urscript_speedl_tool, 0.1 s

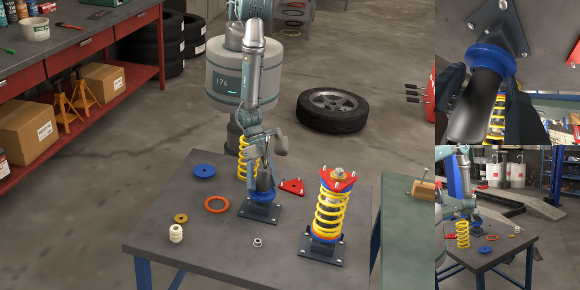R 215 860 1144, 34 74 -58, 86 -1 50, 74. Base. Camera 972, 2 53 85, 100 -3 0

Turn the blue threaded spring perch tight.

speedl(in_tool([0.028, -0.012, -0.012, -0.52, -0.04, -0.51]), a=5)
rq_move(108)
set_base([0.000, 0.000, 0.00])
